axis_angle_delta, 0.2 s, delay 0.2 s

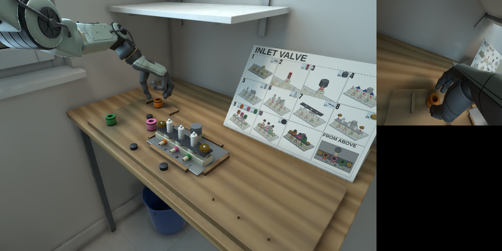R 697 -313 76, 0 0 -100, 6 -100 0, 44, tips 20 25 148, 31 87 150, 8 88 150, -14 49 79. Base. Camera -176 -351 448, 85 -8 -52, -11 -99 -2

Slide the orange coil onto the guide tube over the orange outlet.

position: 0.0 0.0 -2.1; rotation: 0.07 0.92 0.39 0.1; gripper: 3.9; thumb: 0.0 0.4 0.0; index: 0.0 -0.3 0.0; middle: 0.0 -0.4 0.0; ring: 0.0 0.0 0.0
base: 0.0 0.0 0.0
